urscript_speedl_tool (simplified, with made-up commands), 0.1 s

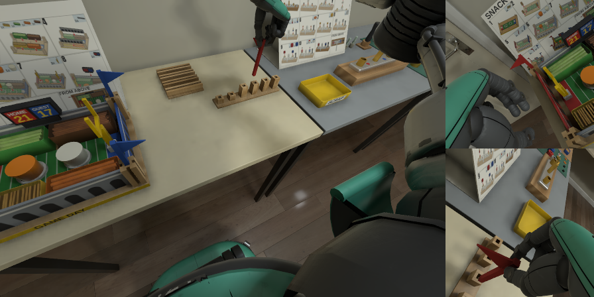R 141 266 574, 0 100 -2, 90 1 44, 0, tips 22 38 124, 21 59 126, 7 43 74, -10 40 66, -22 39 60. L -526 169 44, 2 100 -1, 43 -2 -90, 22, tips 15 -28 124, 24 -65 126, 6 -65 126, -10 -40 66, -21 -39 59. Base. Head -26 48. Camera 462, 5 82 56, 100 -6 0

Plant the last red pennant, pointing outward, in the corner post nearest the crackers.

right: speedl(in_tool([0.000, 0.000, 0.000, 0.00, 0.00, 0.00]), a=5)
right: rq_move(255)
right: set_thumb([0.000, 0.000, 0.000])
right: set_index([0.000, 0.000, 0.000])
right: set_middle([0.000, 0.000, 0.000])
right: set_ring([0.000, 0.000, 0.000])
right: set_little([0.000, 0.000, 0.000])
left: speedl(in_tool([0.000, 0.000, 0.000, 0.00, 0.00, 0.00]), a=5)
left: rq_move(196)
left: set_thumb([0.000, 0.000, 0.000])
left: set_index([0.000, 0.000, 0.000])
left: set_middle([0.000, 0.000, 0.000])
left: set_ring([0.000, 0.000, 0.000])
left: set_little([0.000, 0.000, 0.000])
set_base([-0.014, 0.132, 0.00])
set_head([0.00, 0.00])
